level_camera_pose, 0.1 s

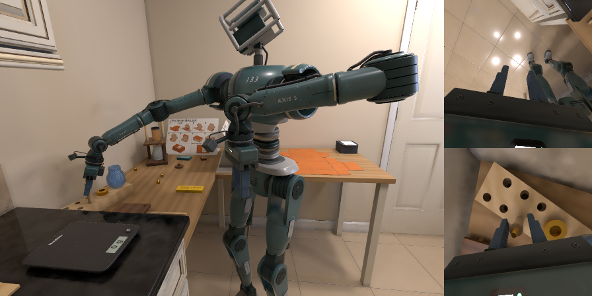R -594 426 887, -32 94 -14, -37 1 93, 37. L 40 265 534, 1 100 0, -30 0 96, 37. Base. Camera 536, -1 28 96, 100 3 0
R351606472468594486463501593037 L510566384501600500470500596037 B500500500

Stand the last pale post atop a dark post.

R351606472468594487463501593001
